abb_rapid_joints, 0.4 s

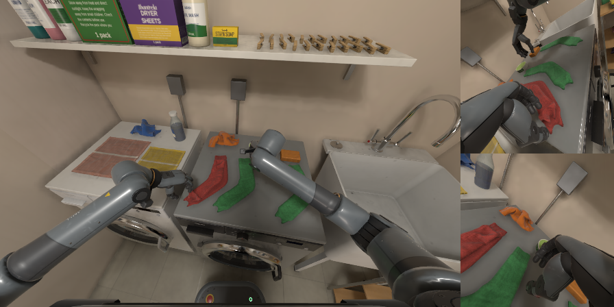R joints 31 36 -43 108 19 -79 54, 599 -108 958, 0 1 -100, 100 2 0, 37, tips 16 20 123, 26 74 125, 6 74 125, -15 74 121. L joints -3 59 -19 133 58 -57 -7, 447 192 931, 2 -3 -100, -63 77 -3, 38, tips 17 -20 124, 26 -74 125, 6 -74 125, -15 -74 121. Torso joints 721. Base. Head 0 46. Camera 130 1 1477, 70 0 -72, 0 -100 0
T_ROB_R: MoveAbsJ [31.3,36.0,-42.7,108.0,19.3,-79.2,54.1], vmax, fine, tool0;
T_ROB_R: g_MoveTo 37.5;
T_ROB_R: Set_thumb [16.3,20.0,123.5];
T_ROB_R: Set_index [26.0,74.0,124.5];
T_ROB_R: Set_middle [5.6,73.9,124.9];
T_ROB_R: Set_ring [-15.0,74.1,121.4];
T_ROB_L: MoveAbsJ [-2.6,59.4,-19.1,132.7,58.5,-57.5,-7.2], vmax, fine, tool0;
T_ROB_L: g_MoveTo 37.7;
T_ROB_L: Set_thumb [17.0,-19.9,123.8];
T_ROB_L: Set_index [26.0,-74.0,124.9];
T_ROB_L: Set_middle [5.6,-74.1,124.9];
T_ROB_L: Set_ring [-15.0,-74.4,121.4];
Set_torso [721.1];
Set_base [0.0,0.0,0.0];
Set_head [0.1,45.8];

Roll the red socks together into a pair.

T_ROB_R: Set_thumb [16.4,20.4,123.5];
T_ROB_R: Set_index [25.7,73.4,124.5];
T_ROB_R: Set_middle [5.6,73.3,124.9];
T_ROB_R: Set_ring [-14.7,73.6,121.4];
T_ROB_L: MoveAbsJ [-1.7,53.4,-25.9,128.1,51.3,-52.0,-8.4], vmax, fine, tool0;
T_ROB_L: g_MoveTo 37.4;
T_ROB_L: Set_thumb [17.3,-20.5,123.8];
T_ROB_L: Set_index [25.7,-74.1,124.9];
T_ROB_L: Set_middle [5.6,-74.2,124.8];
T_ROB_L: Set_ring [-14.8,-74.5,121.4];
